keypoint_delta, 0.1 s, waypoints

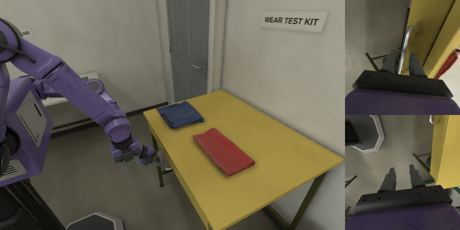R -193 525 478, 6 100 2, 91 -7 40, 38. L -121 728 700, 61 74 27, 68 -67 30, 38. Base. Camera 1502, -4 53 85, 100 8 0

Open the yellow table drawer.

R501500500 L509508505498501498498500499 B500500500
